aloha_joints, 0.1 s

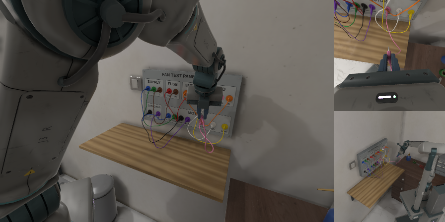R joints 54 32 81 102 -25 49 -20, 573 110 281, 29 34 -89, 78 -63 2, 10. Torso joints 555. Base. Camera 212 -313 487, 42 84 -34, 90 -44 2
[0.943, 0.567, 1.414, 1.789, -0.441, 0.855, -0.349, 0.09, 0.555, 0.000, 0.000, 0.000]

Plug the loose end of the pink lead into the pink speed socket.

[0.838, 0.550, 1.301, 1.669, -0.435, 0.834, -0.212, 0.00, 0.555, 0.000, 0.000, 0.000]
